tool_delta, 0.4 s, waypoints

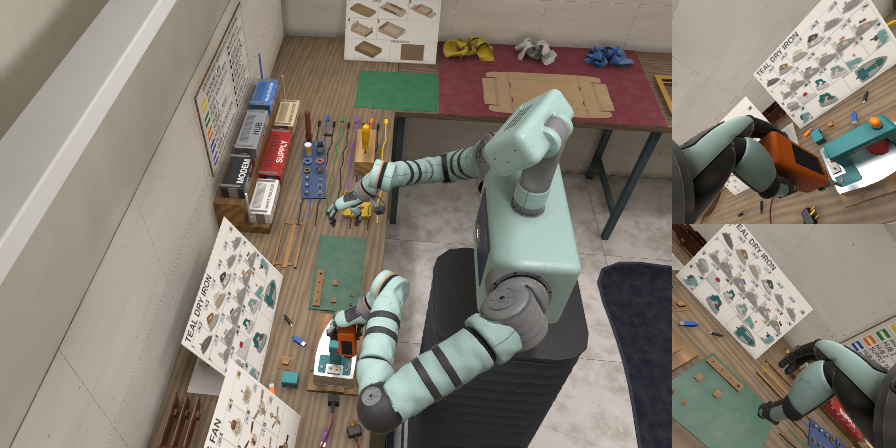R 9 1219 1118, 0 100 0, -100 0 9, 52, tips 13 7 105, 20 72 105, 5 72 106. L 9 1235 762, 1 100 0, 99 -1 15, 34, tips 1 -16 103, 22 -61 105, 7 -64 106. Base. Camera 1487, -1 74 67, 100 1 0

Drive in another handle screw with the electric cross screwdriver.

R500499500t500500500i500500500m500500500 L500502497500500501486t510477495i499509498m498516495 B500500500
